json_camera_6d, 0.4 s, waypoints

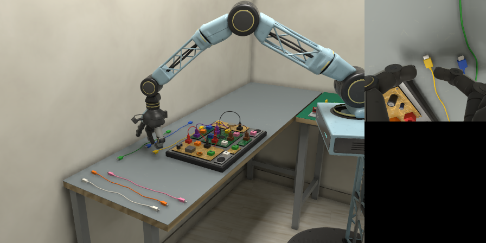R -123 105 1675, 2 93 36, -47 -31 83, 28, tips 0 -27 158, 30 124 157, 0 25 160, -30 123 159. Base. Camera 739, -3 -93 -36
{"arm": {"position": [-0.123, 0.105, 1.675], "rotation": [-0.883, 0.184, -0.432, -0.469, -0.311, 0.826], "gripper": 0.028, "thumb": [0.000, -0.027, 0.158], "index": [0.030, 0.124, 0.157], "middle": [0.000, 0.025, 0.160], "ring": [-0.030, 0.123, 0.159]}, "base": [0.000, 0.000, 0.000]}

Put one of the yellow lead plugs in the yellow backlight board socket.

{"arm": {"position": [-0.123, 0.121, 1.692], "rotation": [-0.790, 0.235, -0.566, -0.612, -0.274, 0.741], "gripper": 0.028, "thumb": [0.000, -0.026, 0.158], "index": [0.030, 0.125, 0.157], "middle": [0.000, 0.024, 0.160], "ring": [-0.030, 0.126, 0.157]}, "base": [0.000, 0.000, 0.000]}
